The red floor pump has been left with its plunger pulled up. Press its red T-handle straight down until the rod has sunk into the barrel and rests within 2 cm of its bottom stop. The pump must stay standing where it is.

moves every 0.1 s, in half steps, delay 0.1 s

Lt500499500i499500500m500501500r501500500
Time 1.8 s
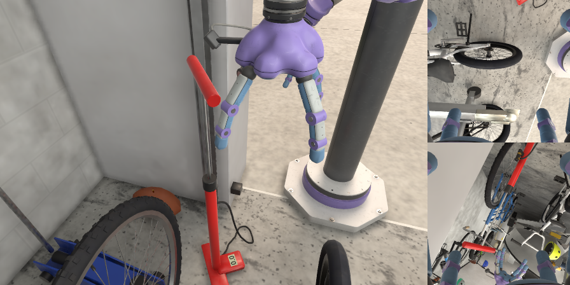C539 R553610500440554441559479422196t500390679i609500679m500609679r391500679 L525573357500600500449500586196t500610679i610500679m500390679r390500679

L498488502502498502500t500488500i488500500m500512500r512500500
L495472507503494505500i488500500m500512500r512500500
L487456518507490507500t500489500i489500500m500511500r511500500
L477450533511486512500t500494500i489500500m500511500r511500500
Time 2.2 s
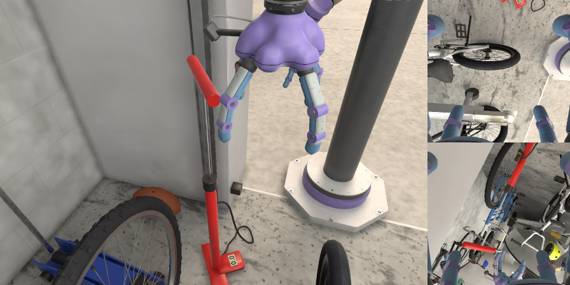C539 R553610500440554441559479422196t500390679i609500679m500609679r391500679 L524569358498600501447498585178t500599679i599500679m500401679r401500679

L467448548512482514500t500495500i489500500m500511500r511500500
L460454559512482514500t500495500i489500500m500511500r511500500
L453460566512482514500t500494500i489500500m500511500r511500500
L450468570512480514500t500493500i489500500m500511500r511500500
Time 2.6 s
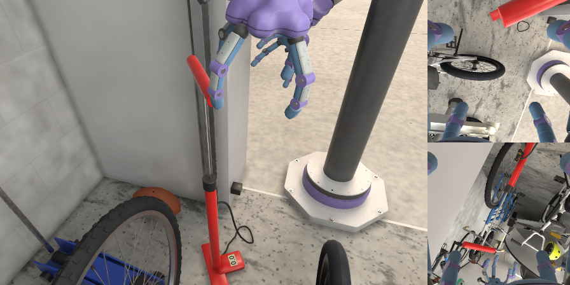C539 R553610500440554441559479422196t500390679i609500679m500609679r391500679 L516559369487599509438485577159t500592679i587500679m500413679r413500679

L450474570514480514500t500492500i489500500m500511500r511500500
L450478572514482514500t500491500i489500500m500511500r511500500
L450482572514482516500t500491500i488500500m500512500r512500500
L449486576512482516500t500491500i488500500m500512500r512500500
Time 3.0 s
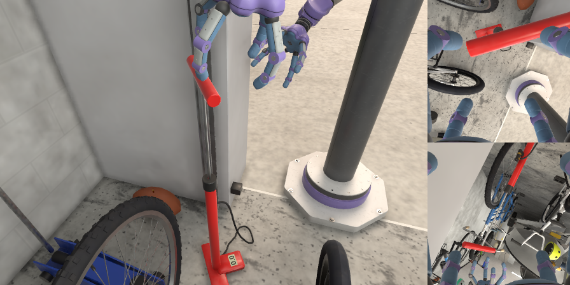C539 R553610500440554441559479422196t500390679i609500679m500609679r391500679 L505553384475596515430471565136t500582679i574500679m500426679r426500679

L452492570512482514500t500491500i488500500m500512500r512500500
L455496562511484512500t500491500i488500500m500512500r512500500
L465500550509486511500t500489500i488500500m500512500r512500500
L472502539507490509500t500488500i488500500m500512500r512500500
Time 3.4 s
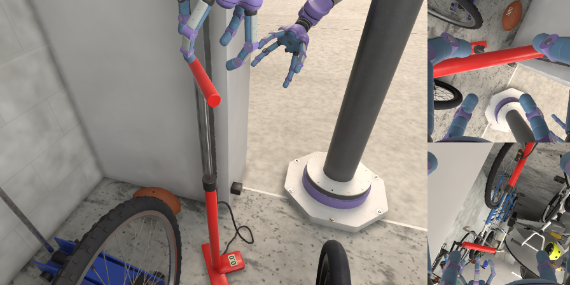C539 R553610500440554441559479422196t500390679i609500679m500609679r391500679 L495552398464592519425460553111t500571679i560500679m500440679r440500679

L485502522505494507500t500488500i487500500m500513500r513500500
L493500509t500488500i487500500m500513500r513500500
L500500502t500487500i487500500m500513500r513500500
Lt500487500i487500500m500513500r513500500
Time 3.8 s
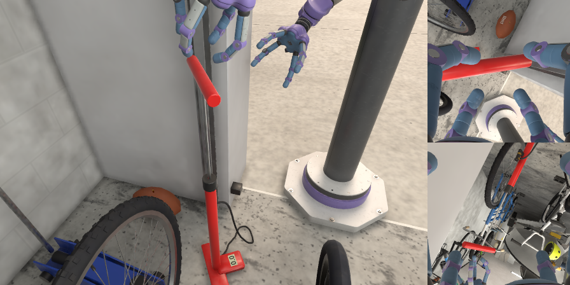C539 R553610500440554441559479422196t500390679i609500679m500609679r391500679 L492552403460589520425456549081t500556679i545500679m500455679r455500679

Lt500487500i487500500m500513500r513500500
Lt500487500i487500500m500513500r513500500
Lt500487499i493500499m500506499r507500499
Lt500487499i493500499m500507499r507500499
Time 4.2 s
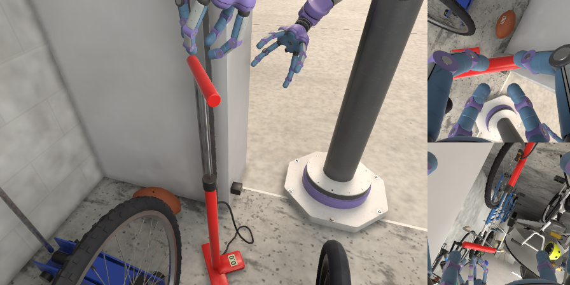C539 R553610500440554441559479422196t500390679i609500679m500609679r391500679 L492552403460589520425456549050t500539679i530500680m500470680r470500680

Lt500488499
Lt500496498i490500496m500510496r510500496
Lt500501500i499500500m500501500r501500500
L500506500t500497499i494500498m500506498r506500498
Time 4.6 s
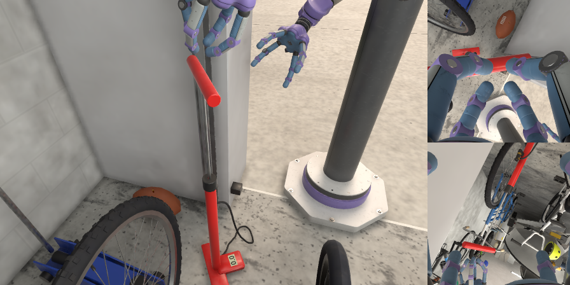C539 R553610500440554441559479422196t500390679i609500679m500609679r391500679 L492552403460589520425456549031t500528678i523500677m500477677r477500677

L500524500t500486494i483500491m500517491r517500491
L500544500t500476487i470500480m500530480r530500480
L500552500t500501502i506500503m500494503r494500503
L500554500t500504503i503499502m500498502r497499502
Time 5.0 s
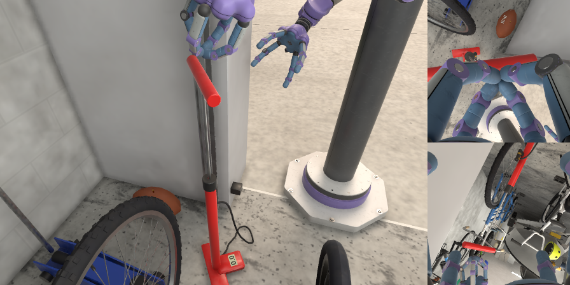C539 R553610500440554441559479422196t500390679i609500679m500609679r391500679 L492558403460589520425456549005t500514671i509502670m500490670r491501670

L500558500t500512507i515499508m500486508r485499508
L500562500498500502500t500505503
L502576500497500504500i510500505m501489505r491500504
L502586500497500506500m501491504
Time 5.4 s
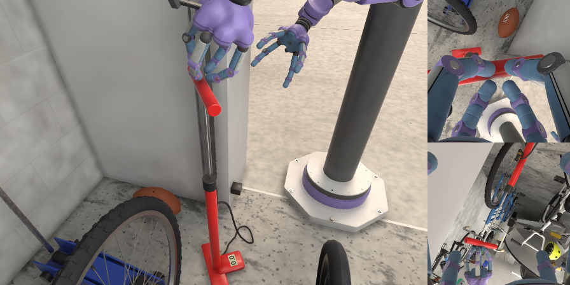C539 R553610500440554441559479422196t500390679i609500679m500609679r391500679 L492570403460589520425456549026t500525678i522500678m499480677r478500678

L502596500495500505500i501500501m501493503
L502600502495498505500i500499500m502495502
L502602502497498506500
L504602501497498506500m501502499
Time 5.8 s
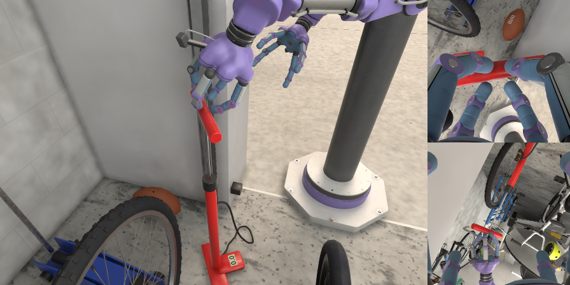C539 R553610500440554441559479422196t500390679i609500679m500609679r391500679 L492590403457588517427454550034t500525679i526502679m500472680r475500678

L504602501497500506500i499497499
L504604501495500505500m500504498
L502602500495498505500i498496499
L504600501497498506500m500503499
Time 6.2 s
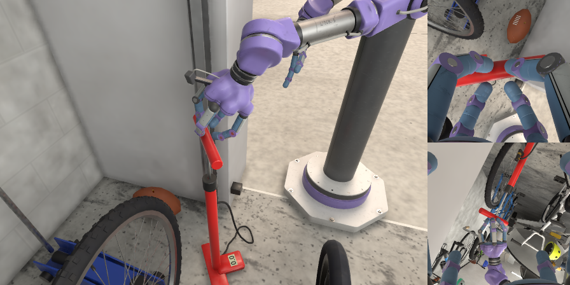C539 R553610500440554441559479422196t500390679i609500679m500609679r391500679 L492612403453587515428453551033t500525679i526502679m500473680r475500678

L504588501497498506500i497495499m501504499
L504574501i497494499
L502554500498498502500i496494499
L502534498i495493498m501503499
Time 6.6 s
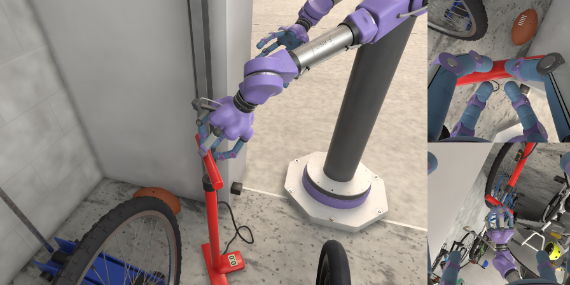C539 R553610500440554441559479422196t500390679i609500679m500609679r391500679 L493629403451586514429451551031t500525679i527502680m499474679r475500678

L502516498
L500504498500500500500i494494497
Li496497498
Li498499499m500499500
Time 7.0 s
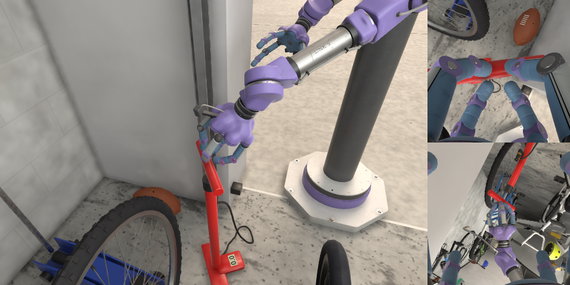C539 R553610500440554441559479422196t500390679i609500679m500609679r391500679 L493632403450586513429451551029t500525679i522496678m500476679r475500678

Li499501500
Li501502500
L498500502i502504501
Li503503501
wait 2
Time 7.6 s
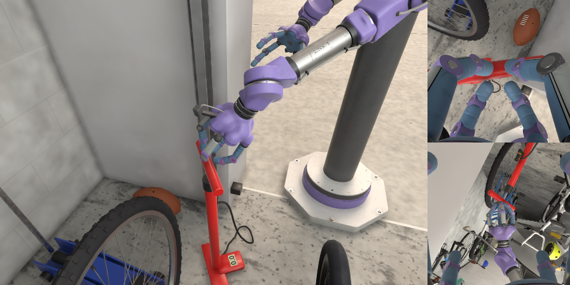C539 R553610500440554441559479422196t500390679i609500679m500609679r391500679 L493632403450586513429451551030t500525679i524499678m500475679r475500678

L500482500
L500462498t500506500i507501500m501493500r493500500
L503444496t500518500i519501500m500481500r481500500
L503432492t500527500i530500500m500470500r471500500
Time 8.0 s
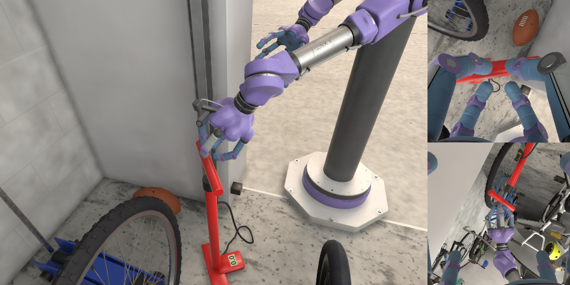C539 R553610500440554441559479422196t500390679i609500679m500609679r391500679 L493627402450586513429451551036t500528679i527500678m500473679r473500678

L508424487t500531500i537500500m500463500r463500500
L510418483t500537500i540500500m500461500r461500500
L511418479t500540500i540500500m500460500r460500500
L511418479t500541500i540500500m500460500r460500500
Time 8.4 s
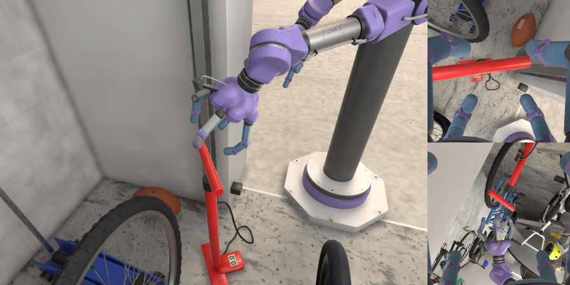C539 R553610500440554441559479422196t500390679i609500679m500609679r391500679 L494610400450586513429451551118t500568679i569500679m500431679r432500679

L511426477t500532500i535500499m500465499r465500499
L511436479i522500499r477500499
L508452483t500509499
L506464489t500506499i503500500m500497500
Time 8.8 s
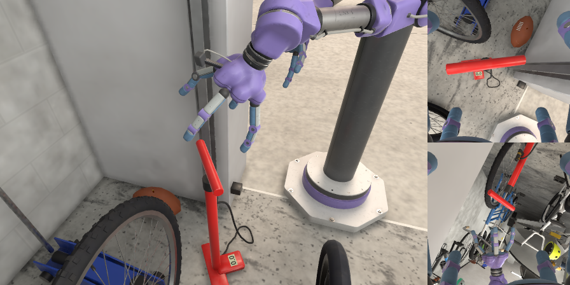C539 R553610500440554441559479422196t500390679i609500679m500609679r391500679 L497596395450586513429451551196t500607679i608500679m500392679r391500679

L503480494t500504499
Lt500501500
hold
hold
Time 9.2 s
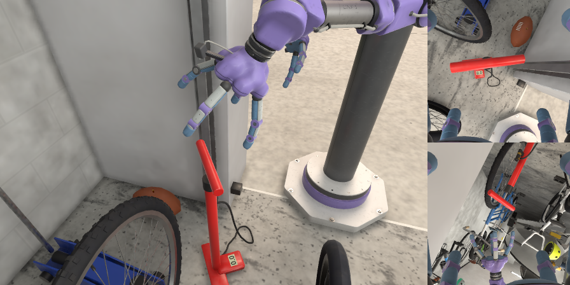C539 R553610500440554441559479422196t500390679i609500679m500609679r391500679 L498592394450586513429451551196t500611679i610500679m500390679r390500679

hold
hold
hold
hold
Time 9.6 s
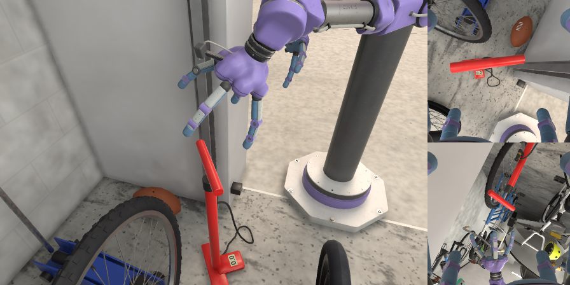C539 R553610500440554441559479422196t500390679i609500679m500609679r391500679 L498592394450586513429451551196t500610679i610500679m500390679r390500679

hold
hold
hold
hold
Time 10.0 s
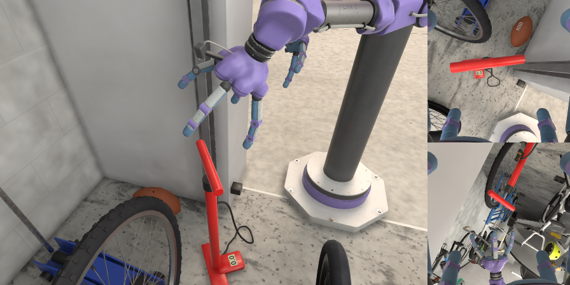C539 R553610500440554441559479422196t500390679i609500679m500609679r391500679 L498592394450586513429451551196t500610679i610500679m500390679r390500679

done
